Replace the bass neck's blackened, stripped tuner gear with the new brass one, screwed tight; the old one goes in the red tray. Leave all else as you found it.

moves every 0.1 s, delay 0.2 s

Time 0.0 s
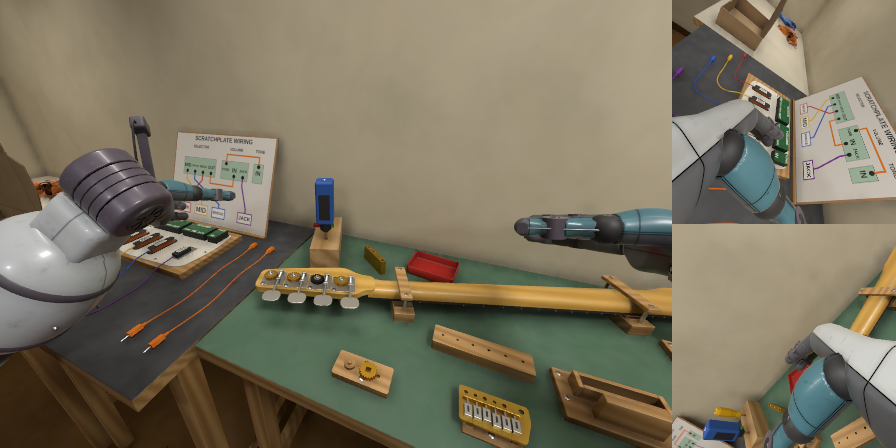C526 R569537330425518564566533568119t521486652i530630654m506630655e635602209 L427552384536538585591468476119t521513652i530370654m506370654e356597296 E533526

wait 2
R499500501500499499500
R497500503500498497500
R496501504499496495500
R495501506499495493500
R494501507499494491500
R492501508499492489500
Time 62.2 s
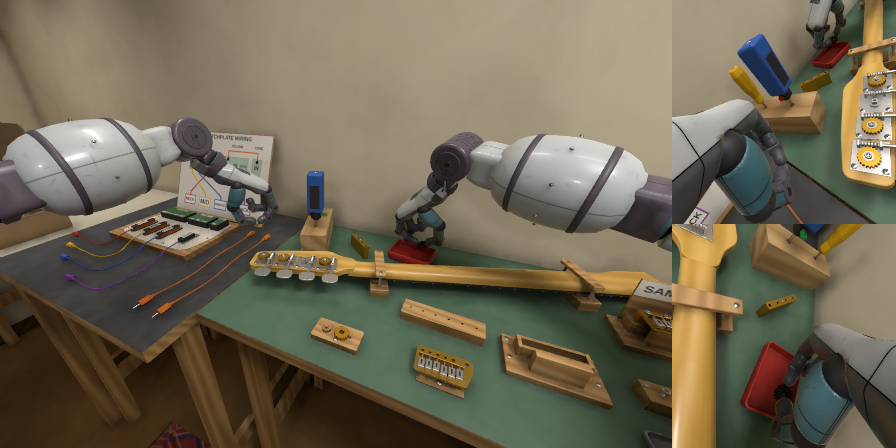C526 R558586402535594502432524570010t524536634i527577635m509555580e633538300 L447576408500600500418500443000t524453633i528431635m509445584e371534298 E499526

R499519502
R500518500 Lt501496498i500503499
R500513500e501502500
R500509500
hold
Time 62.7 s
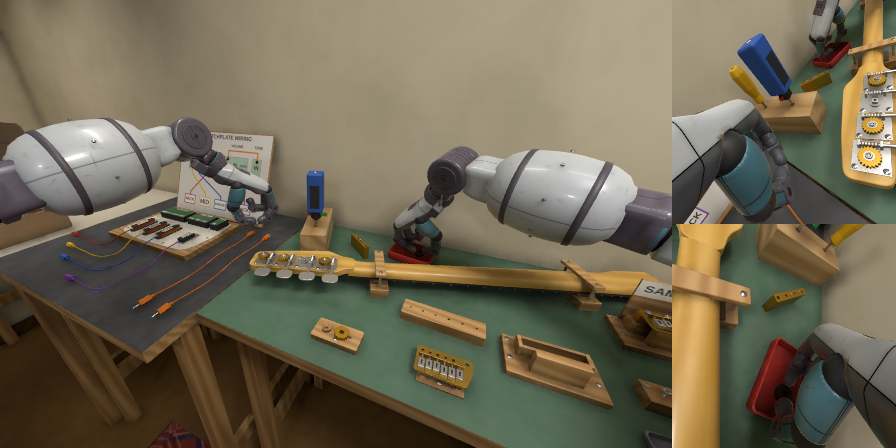C526 R558594403535594503432523569010t524536634i526577635m509555581e633541299 L448575408500600500418500443000t524453633i527431636m509445584e371534297 E499526

R500500500
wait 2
Rt500502499i500498499
Rt500501500i500499500
Rt500499500i500501500
hold
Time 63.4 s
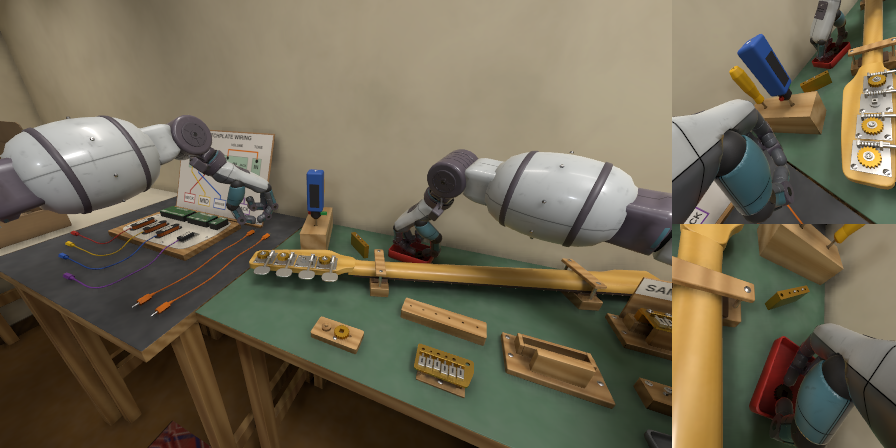C526 R558594403535594503432523569010t524536633i526577635m509555581e633541299 L447575407500600500418500443000t524453633i527431636m509445584e371534297 E499526

Rt500498500i500503500m500500501
Ri499504500m500499506
R500499500t500501500m500500507
R500489500t500501500m500500508
R499477499t500499500i500502500m500500506
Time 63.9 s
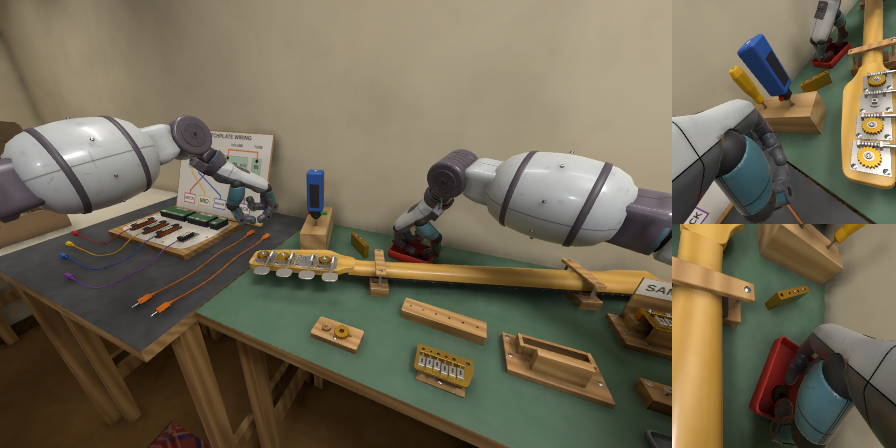C526 R558594403535594503432523569013t524534634i526580635m509554585e633541299 L447575407500600500418500443000t524453633i527431636m509445584e371534297 E499526

R496465495t500496500i500504500
R493458490e500482499
R491456486m500500501e500478498
R489462482500502500500
R486475478501508502500
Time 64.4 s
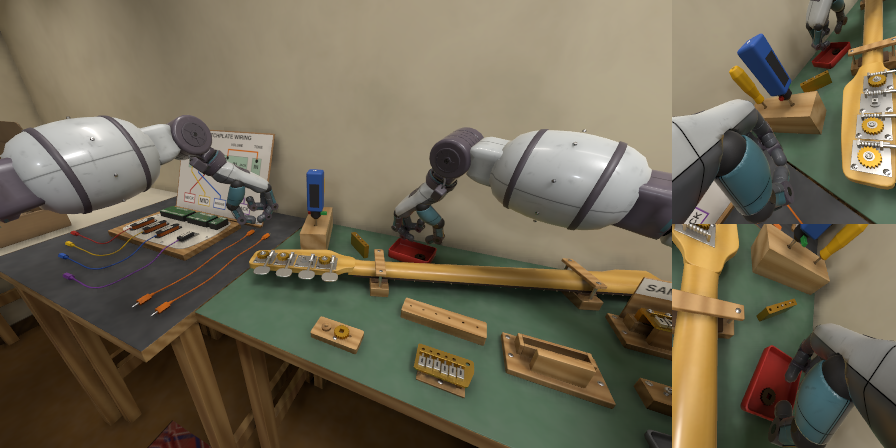C526 R556578400534594503432523569018t524531633i526585636m509554592e633533299 L447575407500600499418500443000t524453633i527431636m509445584e371534297 E499526

R484490474502514504500
R482497472502517504500
R481500470502518504500
R480501469502518505500e504497496
R481502469502517505500e504496496
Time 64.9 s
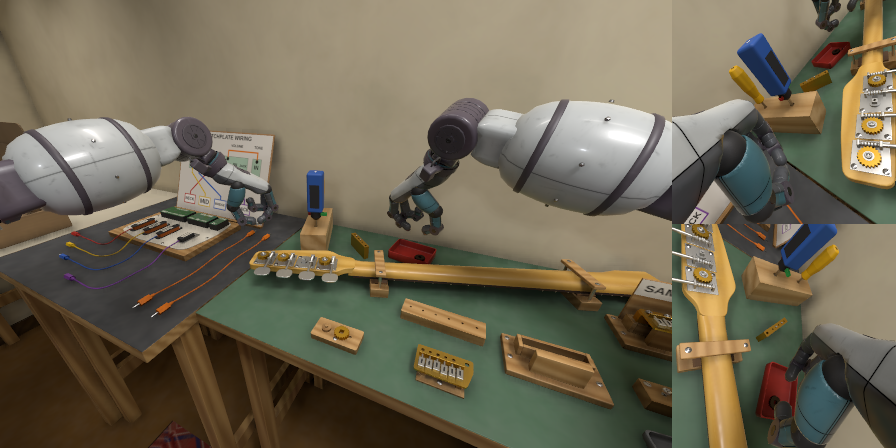C526 R547570387530596500446517583018t524531634i526585636m509554593e636531296 L447576408500600499418500443000t524453633i527431636m509445584e371534297 E499526

R481502469502517504500e502496498
R481502470503518504500
R480502469503518505500
R480502469502517505500
R481501470502517504500
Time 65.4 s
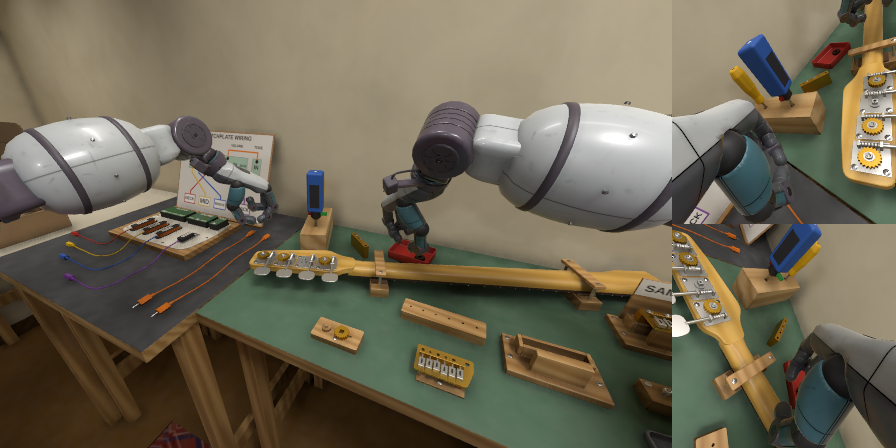C526 R536571368519598497478507597018t524531634i526585636m509554593e636530296 L447575408500600499418500443000t524453633i527431636m509445584e371534298 E499526

R481502469502517504500e488494509
R480502469502517504500e488493510
R480501469502517504500
R481502469502518504500
R481502469502518504500e480494515
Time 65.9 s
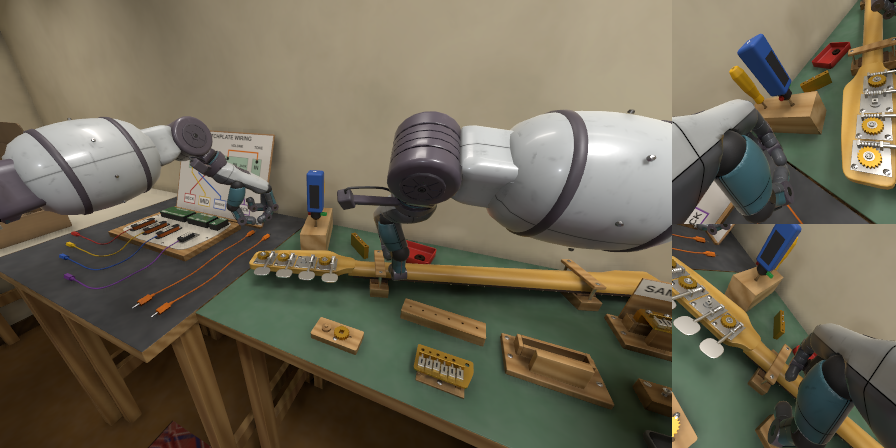C526 R526572353510600498506502600018t524531634i526585636m509554593e631528300 L447575408500600499418500443000t524453633i527431636m509445584e371534298 E499526

R481505470502517504500e477484514
R482507471502516504500e477472511 Le500500500
R484515475500511502500e479469508
R487520480499505501500e481472505
R490527484499501500500e485488506
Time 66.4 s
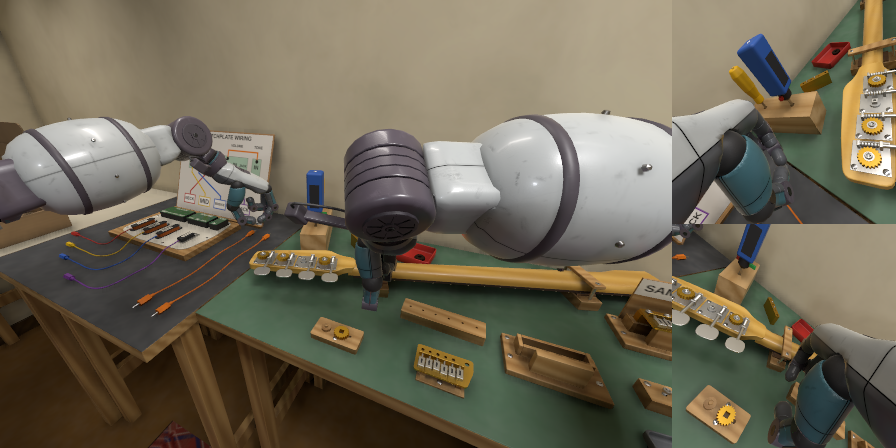C526 R515576337500600501537499593018t524531634i526585636m509554593e621519306 L448575408500600499418500443000t524453633i527431636m509445584e371534298 E499526

R492527488
R496522493
R498515498
hold
R500502500
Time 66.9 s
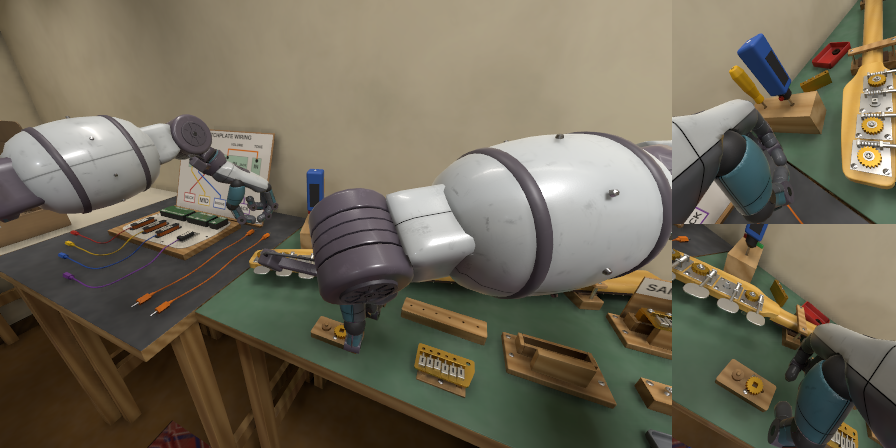C526 R512587331501600500538500593018t524531634i526585636m509554593e616518309 L447575407500600500418500443000t524453633i527431636m509445584e371534297 E499526

hold
hold
R493502505
R485504510
R481506512
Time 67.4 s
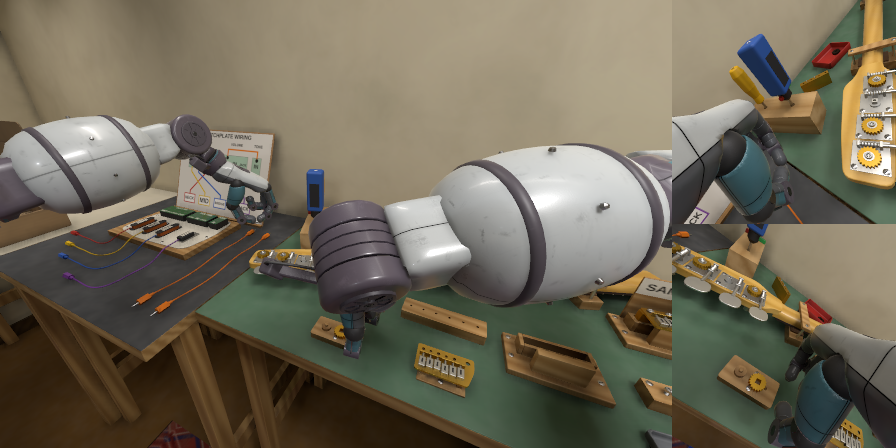C526 R511588332500600500538500593018t524531634i526585636m509554593e615519310 L447575407500600500418500443000t524453633i527431636m509445584e371534297 E499526

R483507511e484500510
R490509507
R496510503
R500511501
R500508500
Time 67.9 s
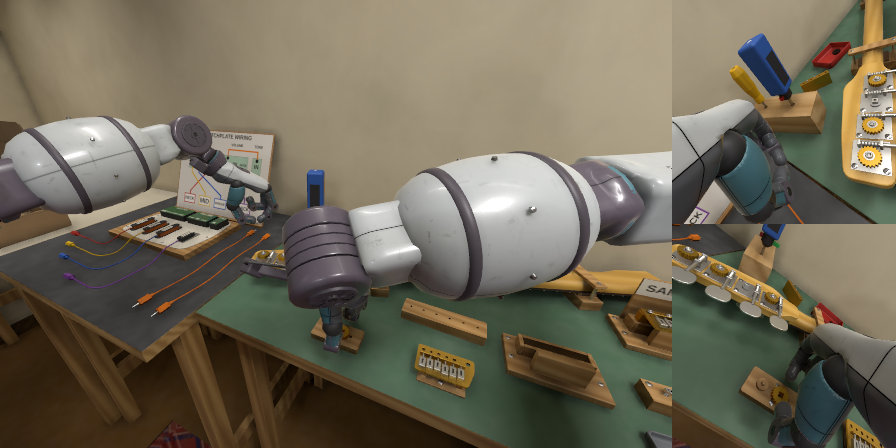C526 R504592336501600500537500593018t524531634i526585636m509554593e608521314 L447575408500600499418500443000t524453633i527431636m509445584e371534297 E499526

R500505500
hold
hold
Rt500502500i500498500
Rt500505500i500495500
Ri500495500
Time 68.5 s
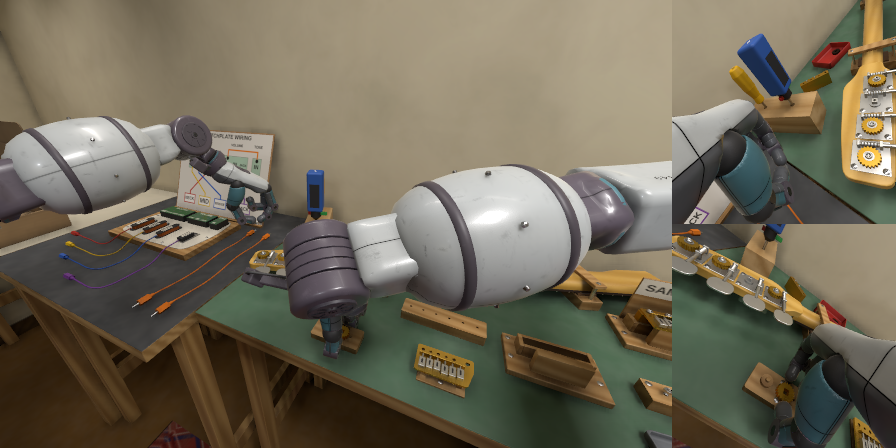C526 R504595336500600500537500593018t524531634i526585635m509554593e608522314 L447575408500600500418500443000t524453633i527431636m509445584e371534297 E499526

Ri501495500
Rt500502500i501495500
Rt500499500i500499500
Rt500501498i500497498m500500499 Lt500497499i501504498
Rm500500497
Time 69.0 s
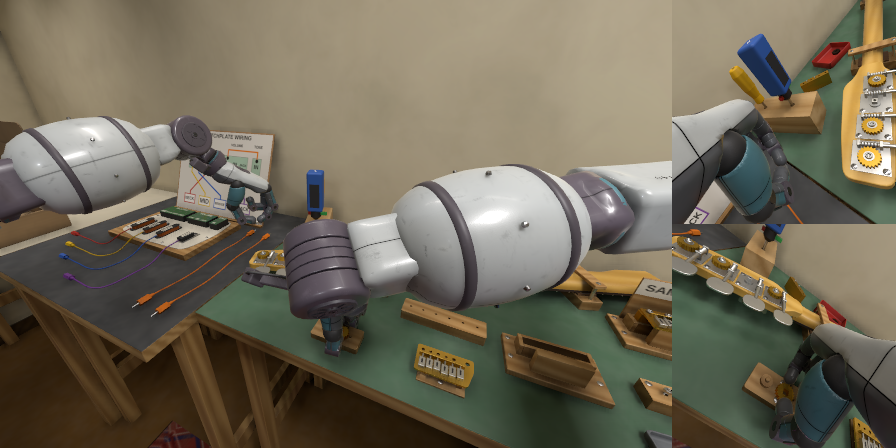C526 R504595336500600500537500593010t524535634i526578636m509554593e608522314 L447575408500600500418500443000t524453633i527431636m509445584e371534297 E499526

Rt501503499i501496499
Rm500500497
hold
Rt500503499
hold
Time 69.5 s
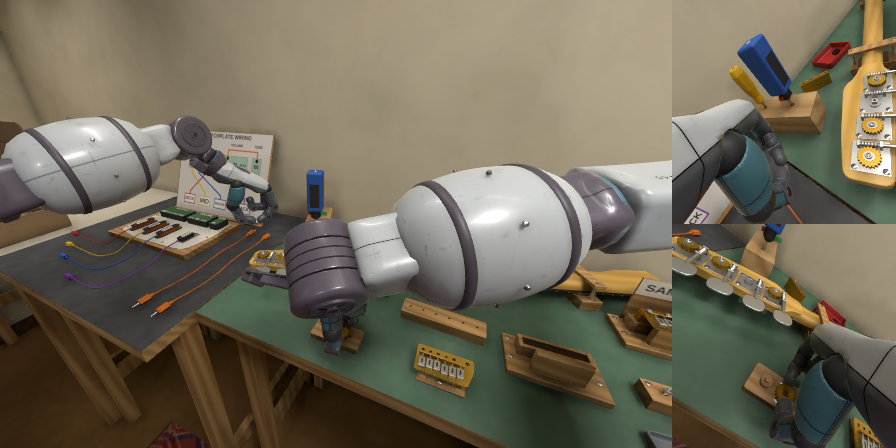C526 R504594336500600500538500593010t524536633i527577635m509554589e608522314 L447575408500600500418500443000t524453634i528431635m509445584e371534297 E499526

hold
R500498500
R500495500
R500489501t500504499i500496499m500500499
R499483501i500495498m500500498
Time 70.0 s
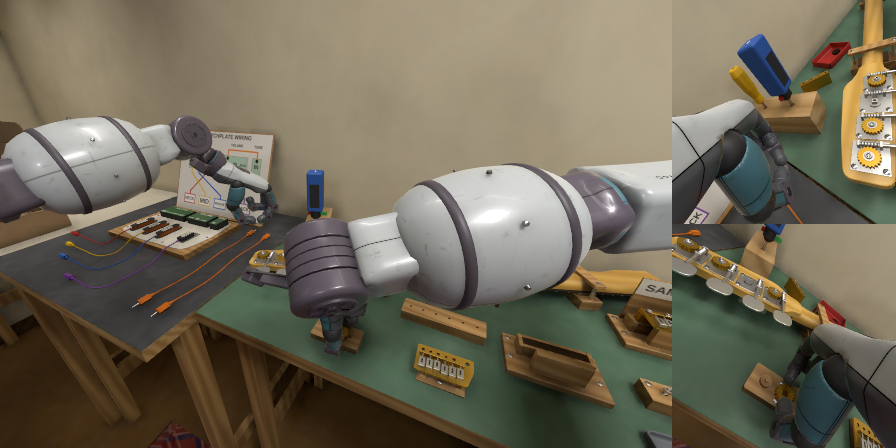C526 R504594336500600500537500593009t524536633i527577635m509554589e608522314 L447575407500600499418500443000t523453634i528431635m509445584e371534297 E499526

R499474503t501506498i501494498m500500497e502484496
R497468506500499500500m500500496e502479495
R495467512500498500500t501507497i501493497m500500496
R492474519500497500500t501508497m500500496
R487485531500494500500m500500497
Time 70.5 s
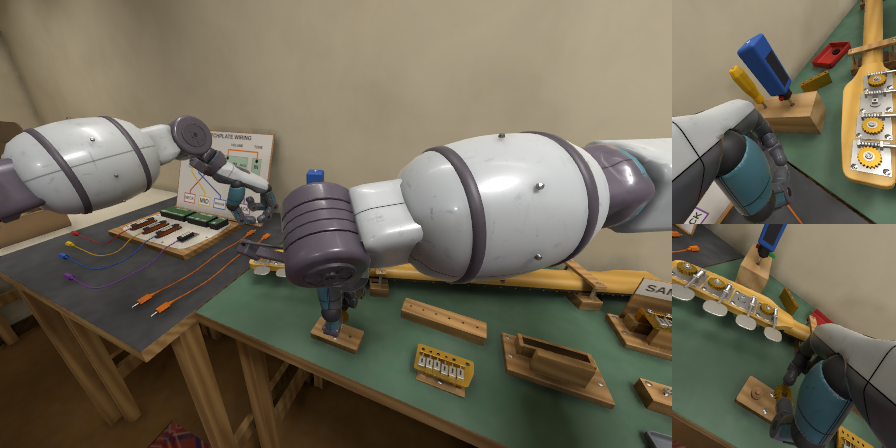C526 R503580339500600500536500593009t524536633i526577636m509554584e608515312 L447575408500600500418500443000t523453634i528432635m509445584e371534298 E499526

R482495544500490500500m500501497e491502505
R479501550500488501500t501509497i502492496e490504506
R479502551500488501500t501510496i502490495m500501498e488505507
R480502550501488501500t501511496e487509508
R481503547501489501500e486508508
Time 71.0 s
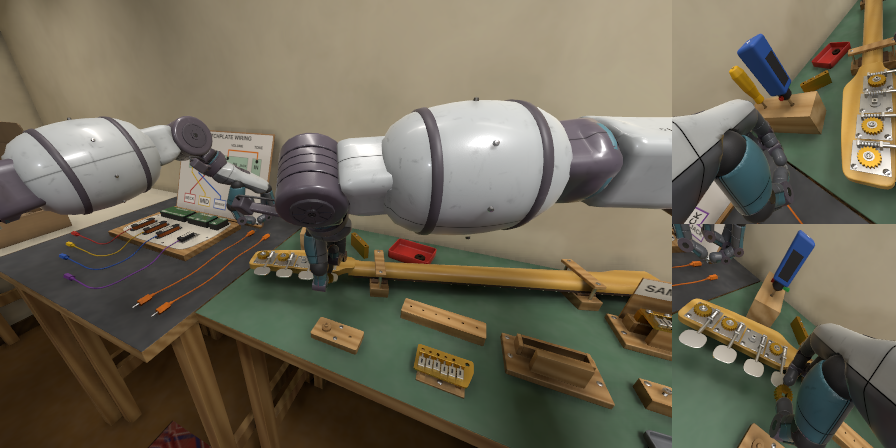C526 R494576361501600499520501598010t524536634i527577636m509555579e602515315 L447575408500600499418500443000t523453634i528432635m509445584e371534297 E499526

R485506537t501512496i502489495m500500501
R489508525t501512495i502488494
R495506512t501513494m500500502
R498502504i502487494m500500501
Rt502514494
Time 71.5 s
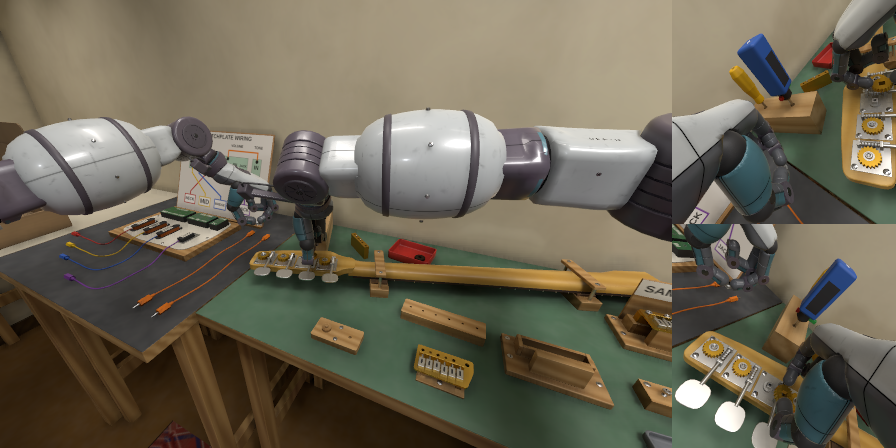C526 R487579377501600499511501599010t524536634i526577636m509556580e596519319 L447576408500600499418500443000t523453634i528432635m509445584e371534297 E499526

R500500499501500501500t502510496i502490496m500500498
Rt501508497i501492497
R499501500
R494501502500499496500
R489501504499499492500
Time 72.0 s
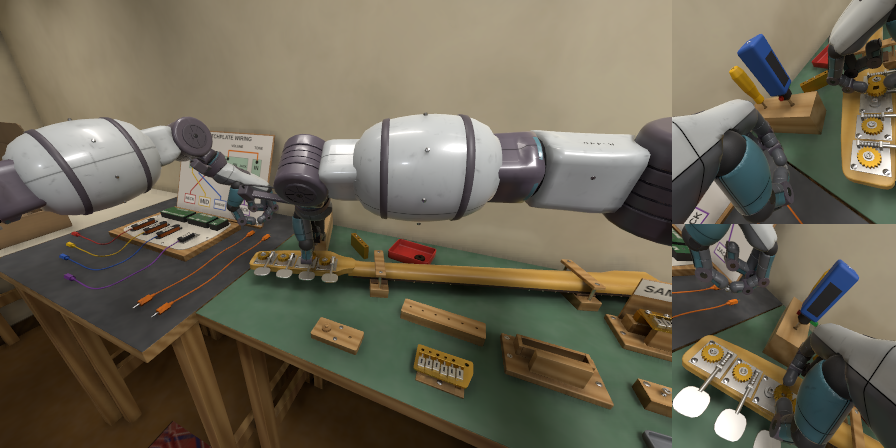C526 R487579378500600500511500599010t525536634i526577636m509556579e596519319 L447576408500600500418500443000t523453634i528432635m509445584e371534297 E499526

R487502504499500492500i502492495
R490503503499500494500i502492496
R496503502
R500503501i501493496
R502502499
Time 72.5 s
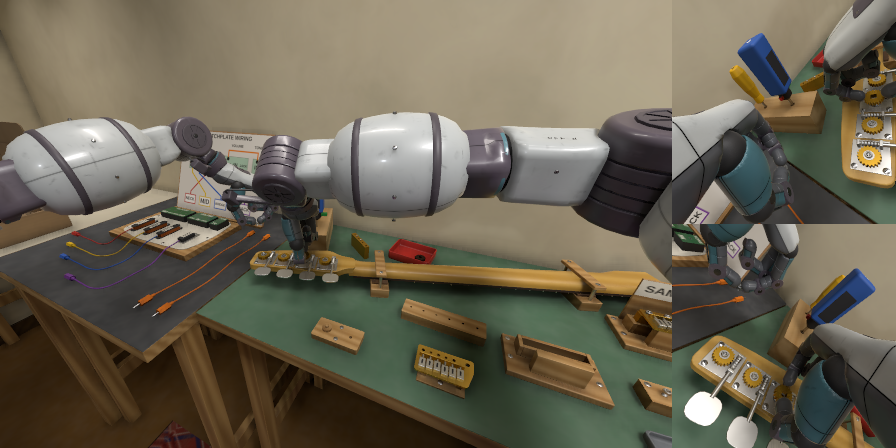C526 R482580379511599498510500600010t524536634i527576636m509556579e586517321 L448576408500600499418500443000t523453634i528432635m509445584e372534297 E499526

R502502498t501509496i501492496
R502502498t501510496i501490496
R502502498t501512495i502489495
R501502498502500501500t501513494i502488494
R501501499503500502500t502514494i503486493e504497498
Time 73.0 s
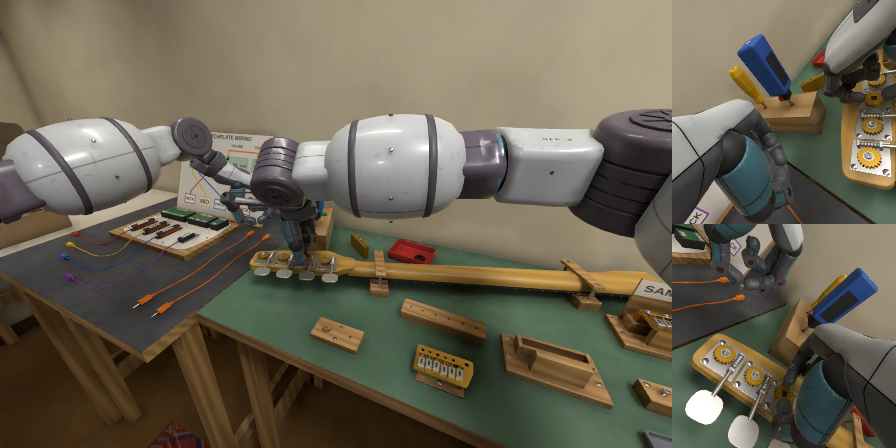C526 R483581379510599499510500600010t524536634i526577636m509556579e587518321 L448576408500600500418500443000t523453634i528432635m509445584e371534298 E499526

R501501499504500503500t502516493i503485492e506499498
R500500499504500504500
R500501499504500504500t501512495i502488494
R500501499504500503500t501509496i502490495
R500501500503500502500t500507497i501492496
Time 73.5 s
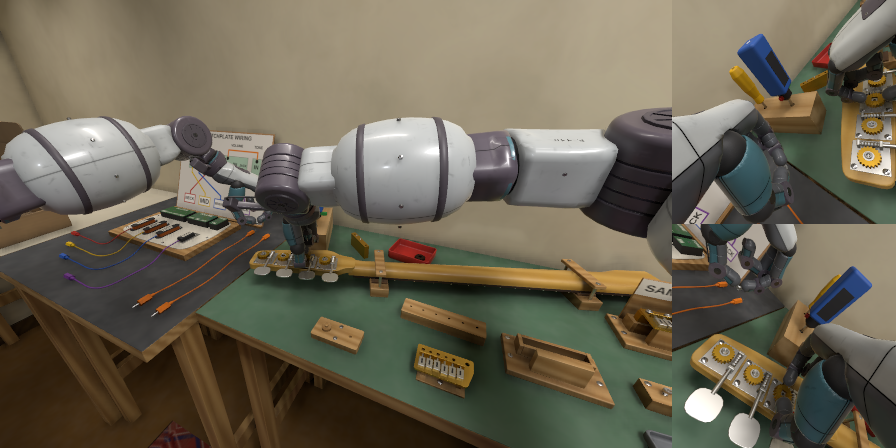C526 R483581379505600506510494599009t525536634i526577636m509556579e590518320 L447575408500600500418500443000t523453634i528432635m509445584e371534297 E499526

hold
hold
hold
hold
hold
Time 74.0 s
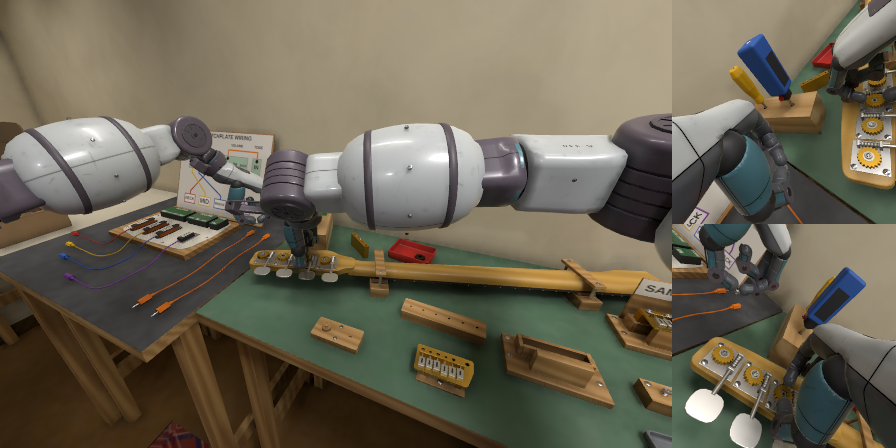C526 R483582379503600508510492599009t524536634i526577636m509556579e592519320 L447575408500600500418500443000t523453634i528432635m509445584e371534297 E499526

hold
R500500501
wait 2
R500501500t501507497i501493497
R500502500t501506497i501494497
Rt501505498i501495498
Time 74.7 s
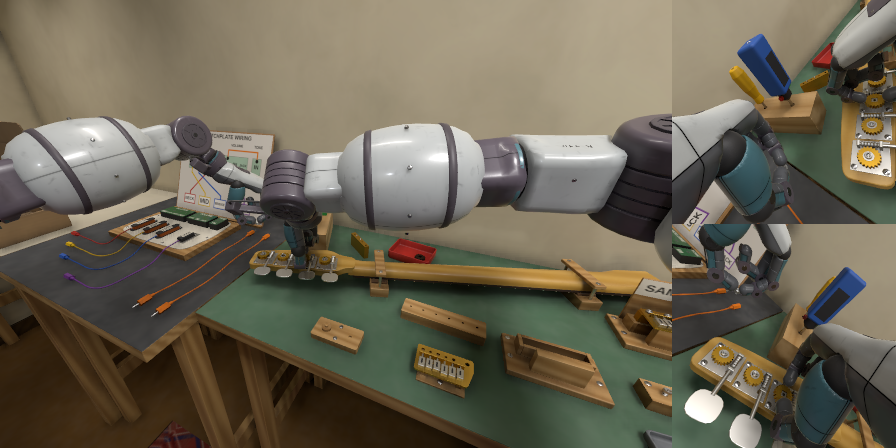C526 R483582379503600508510492599010t524536634i526576636m509556579e592519320 L447575408500600500418500443000t523453634i528432635m509445584e371534297 E499526

R500502500t501504499i501496499
Rt500501500i500499500
Rt500499500i500500499
Ri500501499
R500502500t500498500i500501500
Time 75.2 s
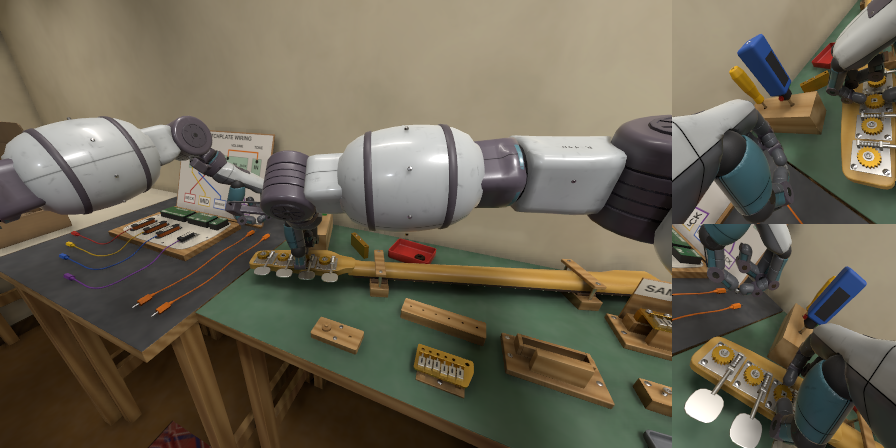C526 R483582379503600508510492599010t524536634i526577636m509556579e592519320 L447575408500600500418500443000t523453634i528432635m509445584e371534297 E499526

Ri500502500
Rt500496500i499504500
Rt500494500i499509500m500499504
Rt500497500i499507500m500500507
Ri500503500m500500507
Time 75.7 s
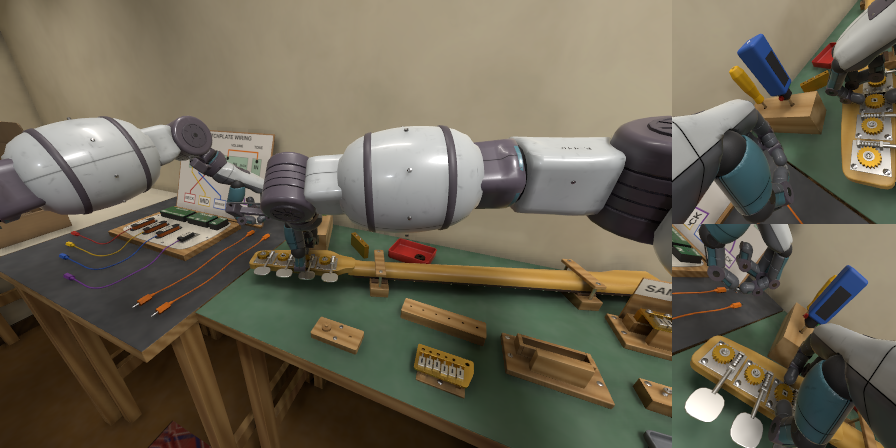C526 R483582379503600508510492599019t524530633i525584636m509555581e592519320 L447575408500600500418500443000t523453634i528432635m509445584e371534297 E499526

R500499500m500500508
R500495500m500500506
R500489500m500499505
R504481500t500501500e504489496 Le500501500
R509477499500501501500m500500502e509488494
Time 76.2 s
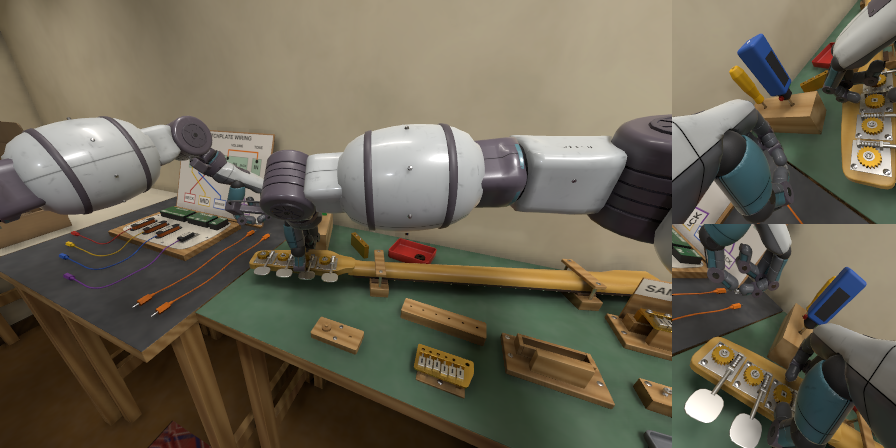C526 R483579379503600508510492599019t524530633i526585636m509554592e592518320 L447575408500600499418500443000t523453634i528432635m509445584e371534297 E499526

R518479498502503505500e522492490
R527485497503505509500
R533488497505508512500
R535492497505509514500 L503501498500498501500
R531495501505509514500e541513481 L510500487500492501500
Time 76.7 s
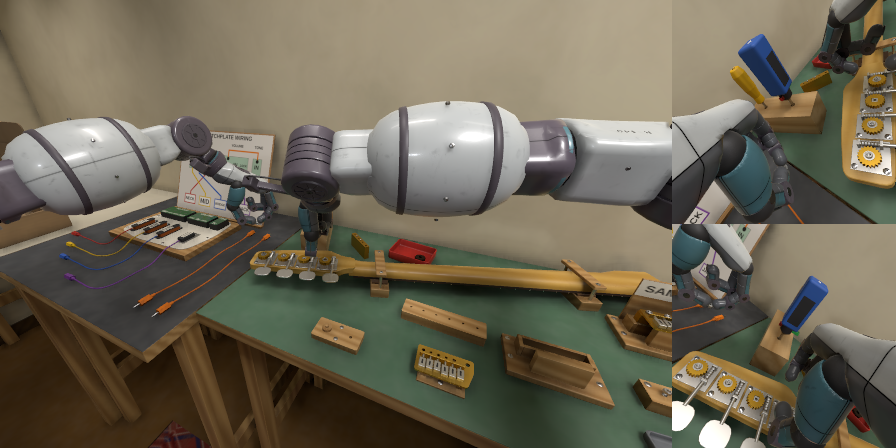C526 R493571378492599513518489598019t524531633i526585636m509555593e605517314 L447576408500600500418500443000t523453634i528432635m509445584e371534298 E499526

R527496504505509514500e534512483 L518500474500485500500e484489485
R522496507506509514500e529514485 L522500467500481500500e482484481
R519497511506509514500e522516488 L523499467501481500500
R517500513505509514500e518517490 L524501467500481500500
R516500515506509514500e518518490 L523502469500481499500
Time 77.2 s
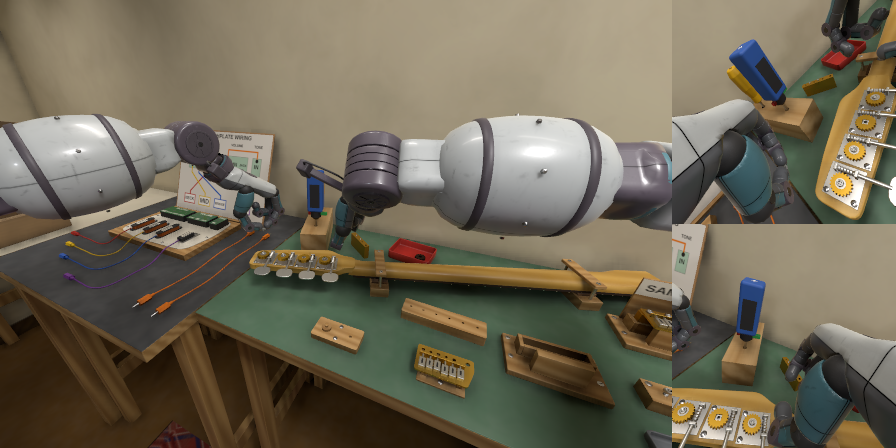C526 R506568382470592526537486592019t524531633i526585636m509555593e623524306 L456575396499600500436500423000t523453634i528432635m509445584e365528291 E499526

R516500515506509514500e517518490 L523501471500481499500
R515501514506509515500e514519491 L523502474499481500500
R516499514506510515500e513517491 L522501481499481500500
R516500514506509514500e513518491 L521503487499481500500
R515500514506509514500e511518492 L520505491499480500500t501496498i500503499
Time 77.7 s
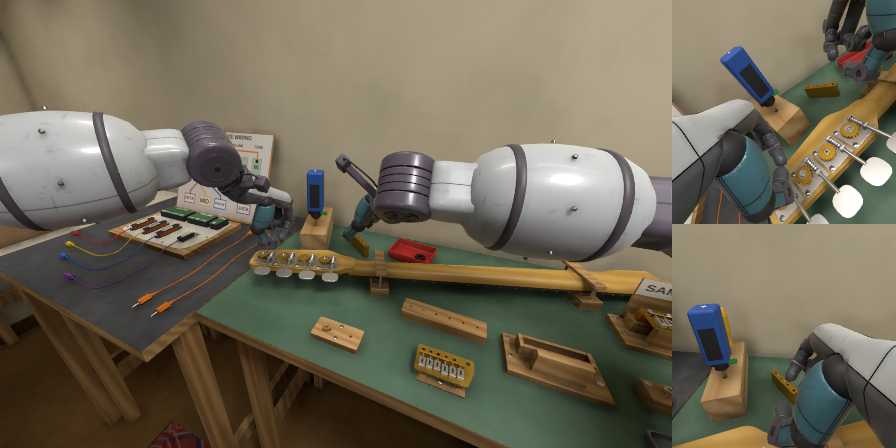C526 R514567390453578541555490583019t524531633i526585636m509555593e631533301 L469576381500600500466500406000t523453634i528432635m509445584e365522290 E499526

R514501514506509514500e509517493 L518504493500482501500
R515499514506510515500e508517493 L511501496500489501500
R514500513506509514500e507517494 L505500498500496500500
R508501508504505508500
R502501503502502503500
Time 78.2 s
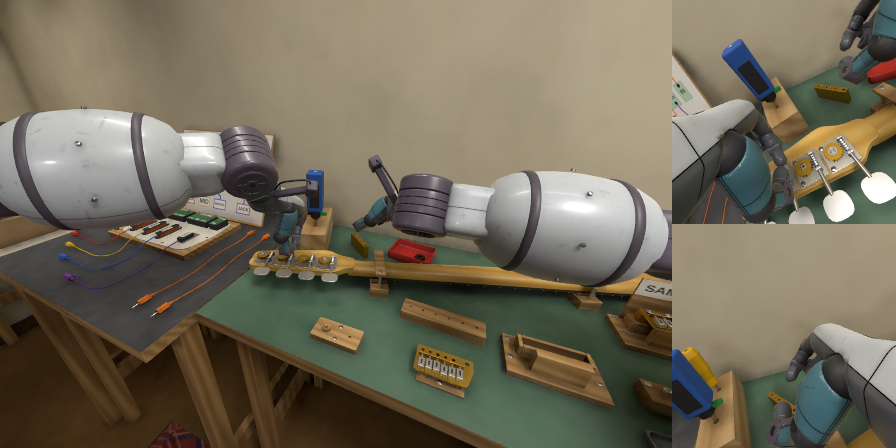C526 R521566398443559556569499572019t524531633i526585636m509555593e636542297 L476577378500600500491500400000t523453634i527431636m509445584e371519295 E499526

hold
hold
hold
hold
R500500500t500500501i499501502m500500501
Rt500494509i499510512m499501514
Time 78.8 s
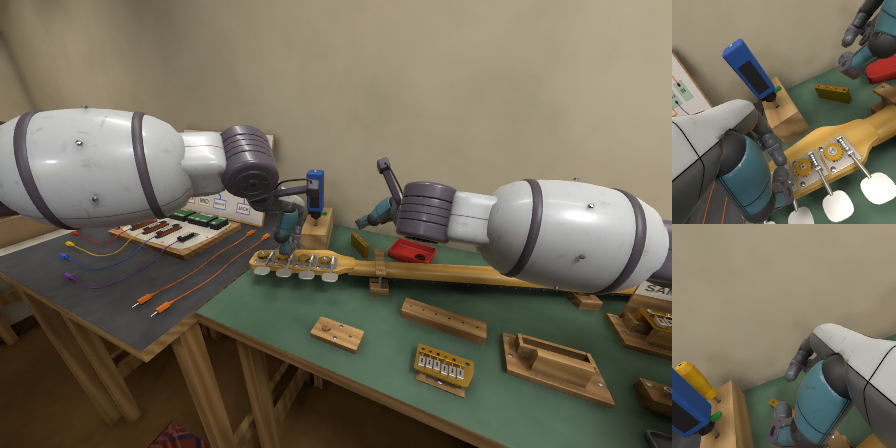C526 R522566398442557558571500571019t524531634i525586636m509554593e636543296 L476577378500600500490500400000t523453634i527431636m509445584e371519295 E499526

Rt501480519i501527519m498514539
Rt501468518i503535514m497550555
Rt498466508i505526505m498565543
Rt497478500m499550518
Rt497489498i502506499m500526501
Rt499495499i501504499m500514499
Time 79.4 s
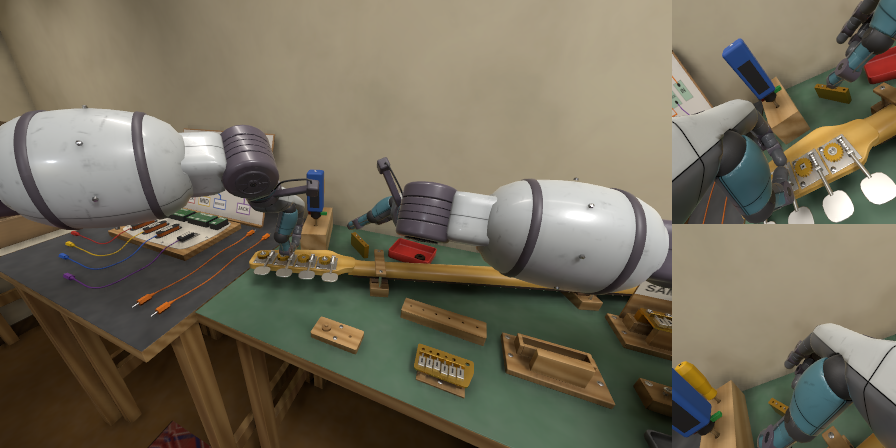C526 R522566398442557558571500571104t524494654i528625655m506610655e636543296 L476577378500600500490500400000t523453634i527431636m509445584e371519295 E499526

hold
hold
L504502500497500501500
L510504500493500501500
L514506500491500501500
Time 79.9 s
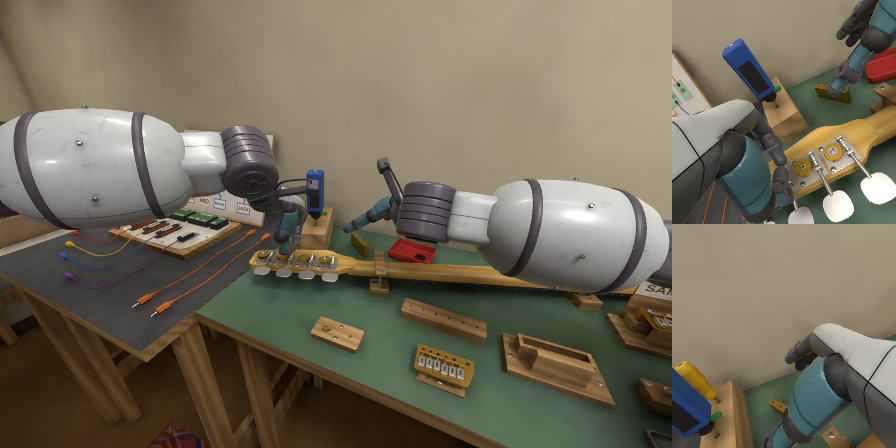C526 R522566398442557558571499571119t522486652i530629654m505630655e636543296 L476577378500600499490499400000t523453634i527431636m509445584e372519296 E499526

L512507501491500501500
L509506500494500501500
L503505500
L500504500
L499504500
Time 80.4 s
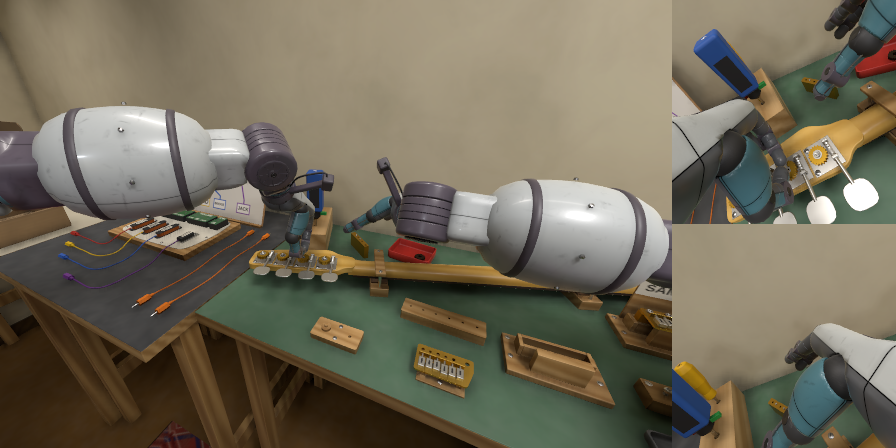C526 R522566398442557558571500571119t522486652i530630654m505630655e636543296 L481581377498599486491486401000t523453634i527431636m509445584e379519301 E499526

L500503500
L500503500
L500503500
hold
hold
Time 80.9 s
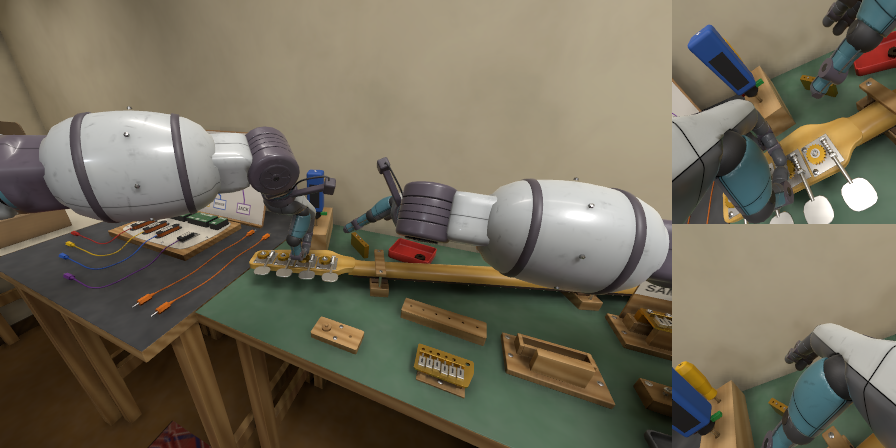C526 R522566398442557558571500571119t522486652i530630654m505630655e636543296 L481582378498599487491487401000t523453633i527431636m509445584e379520301 E499526

L500502500
L500502501
hold
L500501501
L500501502
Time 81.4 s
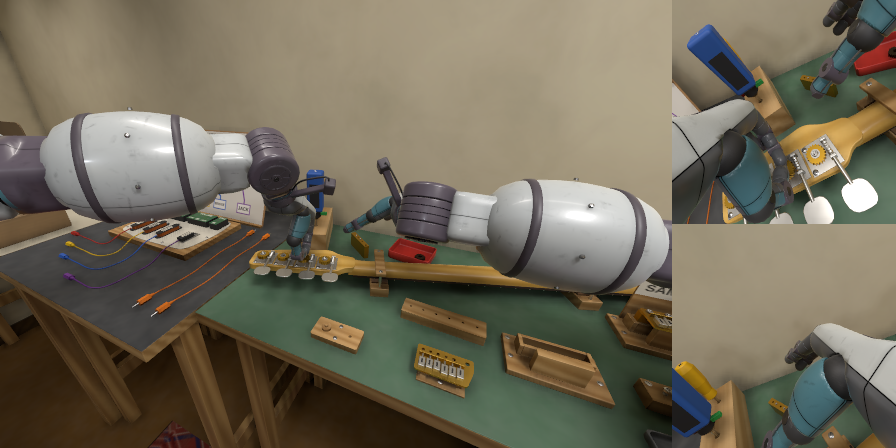C526 R522566398442557558571499571119t522486652i530630654m505630655e636543296 L481582378498599487491487401000t523453633i527432635m509445584e379520301 E499526

L500501503
L500502502501500500500
L500502501503500499500
L500501501503500499500
L500501501503500500500
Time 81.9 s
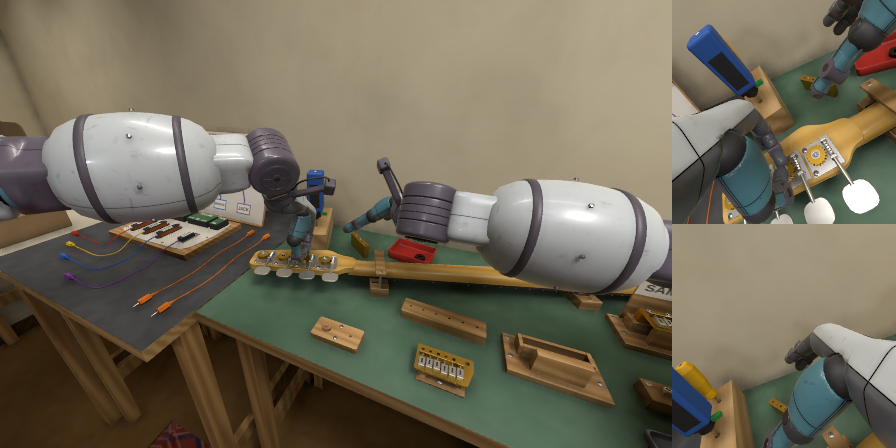C526 R522566398442557558571499571119t522486652i530630654m505630655e636543297 L481582378498599488490488401000t523454634i528433635m509445584e378520301 E499526

L501501501502500500500
hold
hold
L500501501502500500500
L500501500505500500500
